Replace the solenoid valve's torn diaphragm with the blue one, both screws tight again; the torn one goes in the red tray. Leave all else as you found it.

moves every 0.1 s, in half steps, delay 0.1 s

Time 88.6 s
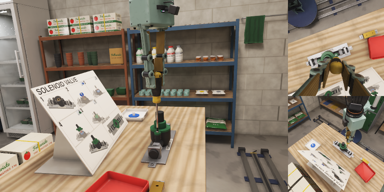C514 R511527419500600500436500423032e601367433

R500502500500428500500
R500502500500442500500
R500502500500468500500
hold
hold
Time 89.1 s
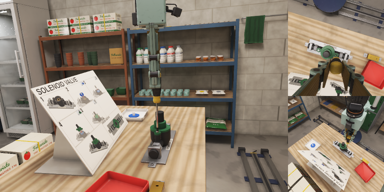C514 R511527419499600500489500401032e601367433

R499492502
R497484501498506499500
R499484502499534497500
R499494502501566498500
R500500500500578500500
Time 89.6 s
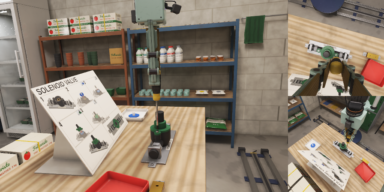C514 R511525419500600500478500402032e602366433

R502500501502580501500
R502498501502580501500
R500498500500578500500
R500500500500578500500
R500500500500580500500
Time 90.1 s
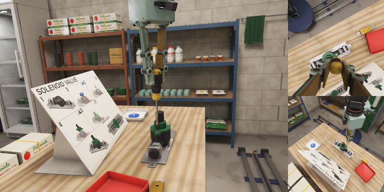C514 R512525419500600500417500444031e602366433

R501500498500580500500
R503500499500578500500
R502500501500578500500
R500498500500580500500
R501498498500580500500
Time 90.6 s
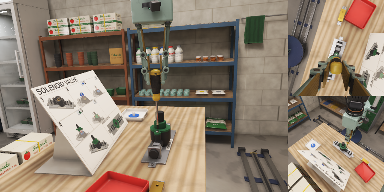C514 R512525419500600500401500517031e603366433

R501500498500580500500
R501500498500580500500
R501500498500580500500
R501500498500580500500
R500500500500580500500
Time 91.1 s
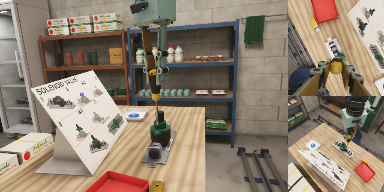C514 R512525419500600500441500581031e603366433

R498500499500580500500
R499500497500580500500
R499500497500578500500
R500500500500578500500
R500500500500580500500
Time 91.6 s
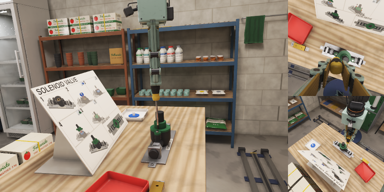C514 R512525418500600500514500599031e602366433

R498500499499580502500
R498500499500580500500
R500500500500580500500
R498500499500580500500
R498500499500578500500
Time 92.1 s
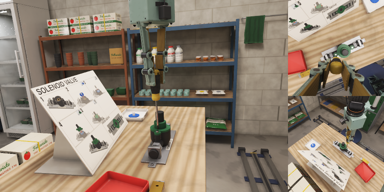C514 R512525418500600500579500561031e602366433

R498500499500578500500
R500502500500580500500
R499500502500580500500
R499500502500580500500
R500500500500576500500
